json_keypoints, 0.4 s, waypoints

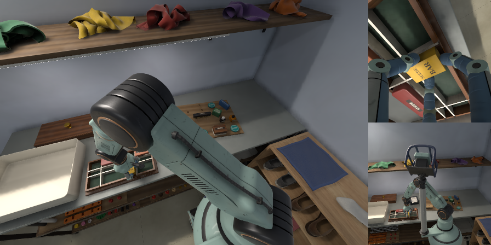R 337 379 65, 2 1 -100, -49 87 1, 37, tips 0 -26 146, 22 13 146, -23 13 146. Base. Head -19 53. Camera 39 186 765, 57 -19 -80, -32 -95 0
{"arm": {"points": [335.1, 377.5, 185.2, 350.8, 354.6, 65.0, 323.2, 403.9, 65.3], "thumb": [0.0, -26.4, 146.2], "index": [22.2, 13.2, 146.1], "middle": [-23.3, 13.0, 146.3]}, "base": [0.0, 0.0, 0.000], "head": [-0.323, 0.921]}

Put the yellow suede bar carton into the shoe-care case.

{"arm": {"points": [335.0, 377.5, 177.1, 347.4, 361.1, 57.1, 326.6, 397.6, 57.3], "thumb": [0.0, -16.9, 142.5], "index": [11.4, 6.4, 141.2], "middle": [-11.8, 4.7, 141.3]}, "base": [-0.7, -0.1, 0.000]}
